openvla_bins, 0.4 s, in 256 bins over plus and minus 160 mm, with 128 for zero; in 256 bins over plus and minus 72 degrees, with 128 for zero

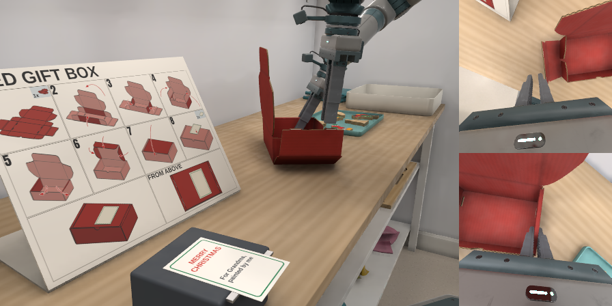R 203 -71 1207, -46 85 25, -3 -29 96, 9. L 211 -78 855, -7 95 29, -2 -30 95, 16. Base. Camera 315, 0 -96 -29

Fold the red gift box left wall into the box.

128 128 128 128 128 128 0 128 139 136 133 128 129 32 128 128 128
